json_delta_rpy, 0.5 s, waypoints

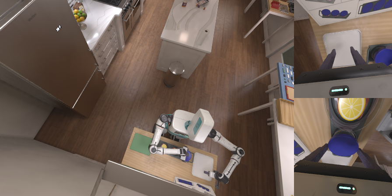R 299 160 148, 3 49 -87, -100 6 0, 124. L 409 398 213, 0 0 -100, -1 -100 0, 62. Base. Camera 397 -417 1704, -38 -4 -92, -28 96 8

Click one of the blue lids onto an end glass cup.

{"right": {"position": {"x": -0.9, "y": -1.0, "z": -0.9}, "rotation": {"roll": -0.9, "pitch": 0.3, "yaw": 0.4}, "grip": 1.00}, "left": {"position": {"x": 0.6, "y": 0.7, "z": -0.5}, "rotation": {"roll": -0.1, "pitch": -0.1, "yaw": -0.2}}}
